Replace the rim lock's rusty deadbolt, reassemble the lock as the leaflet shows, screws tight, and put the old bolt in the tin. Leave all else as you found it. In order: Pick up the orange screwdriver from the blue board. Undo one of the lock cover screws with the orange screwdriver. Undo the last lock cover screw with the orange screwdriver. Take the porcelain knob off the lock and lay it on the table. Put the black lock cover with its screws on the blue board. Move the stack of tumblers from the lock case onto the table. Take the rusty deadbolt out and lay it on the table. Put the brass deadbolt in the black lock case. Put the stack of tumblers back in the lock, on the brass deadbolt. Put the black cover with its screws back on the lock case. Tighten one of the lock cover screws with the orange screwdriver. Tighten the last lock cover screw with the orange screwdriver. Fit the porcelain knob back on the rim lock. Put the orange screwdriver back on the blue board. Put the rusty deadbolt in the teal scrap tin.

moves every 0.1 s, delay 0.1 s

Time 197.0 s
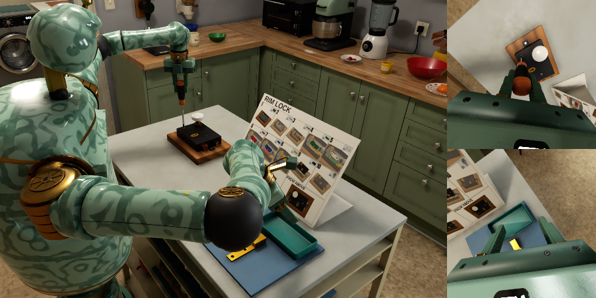C530 R543654437556581516527500404070e505590359 L459637597500600500594500467028e390589574

L499499501500556500500e501505501
L500500501500556500500
L500500501500557500500
L500499500500557500500
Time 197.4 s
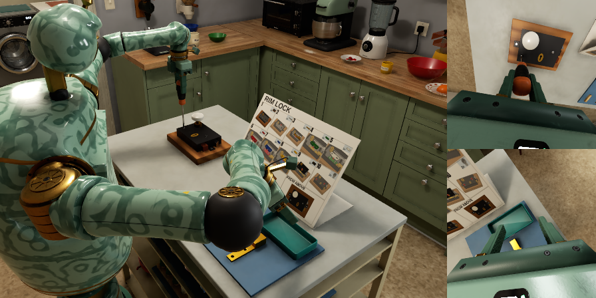C530 R543655437556581516527500404070e505590359 L459638597500600500536500407028e391590574

L500499500500556500500
L500499500500556499500
L501499500500557499500
L501500500501556499500
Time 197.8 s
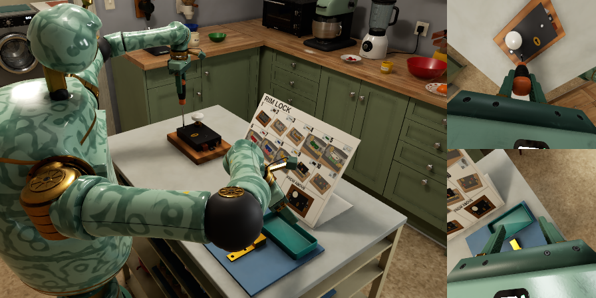C530 R543654437556581516527500404070e505590359 L459637598500600500453500412028e391590574

L501500500501556499500e500505501
L501500500500556500500
L500499500500556500500
L501499499500557499500
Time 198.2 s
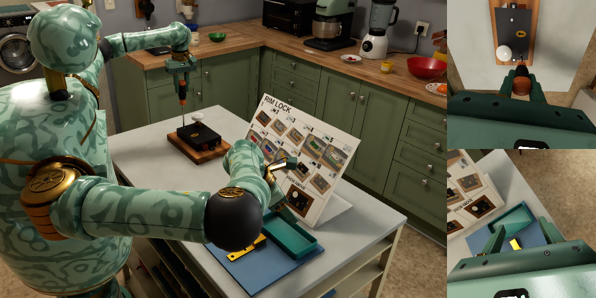C530 R543655437556581516527500404070e505590359 L460637598500600500402500478028e392591574

L500499498500557499500
L500499499500556499500
L500500499500556499500
L500500498500556500500e502505502
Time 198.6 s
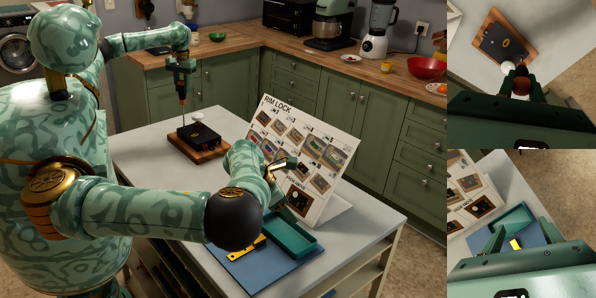C530 R543655437556581516527500404070e505590359 L460638597500600500420500560028e392592575

L500499498501556500500
L499500499500553499500
L499501499500533499500
L499504500500507500500
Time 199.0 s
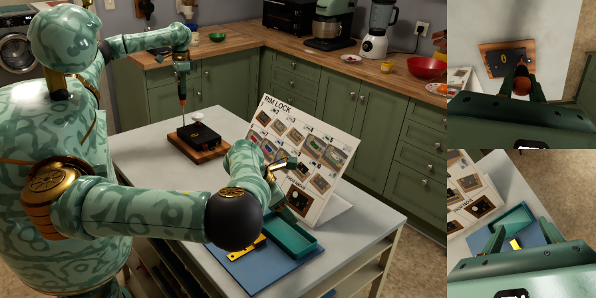C530 R543654437556581516527500404070e505590359 L460638597500600500478500598028e392593575

L500503500500477500500
L500502501500454500500
L500503501499444500500
L500503501499442500500
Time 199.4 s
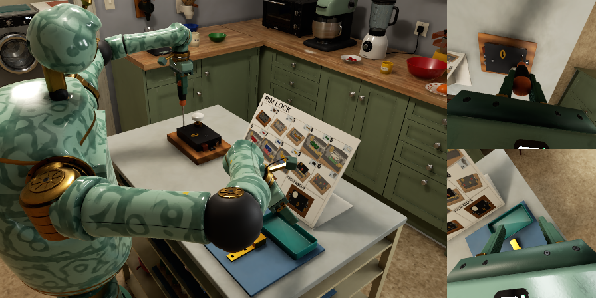C530 R543655437556581516527500404070e505590359 L460638597500600500430500571028e392592575

L500503501500441500500
L500503501500441500500
L499503501500442500500
L499503501500442500500
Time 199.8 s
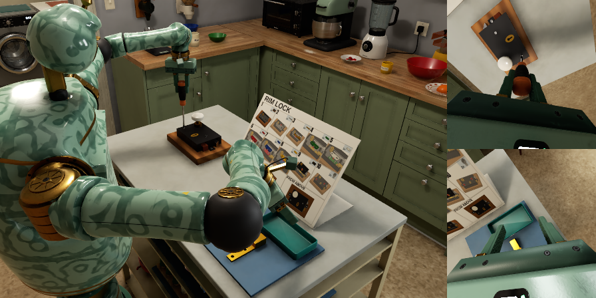C530 R543655437556581516527500404070e505590359 L460638597500600500400500492028e392591574

L499503501500441500500
L498503501500441500500
L498503501500441500500
L498503501500441500500e499503501
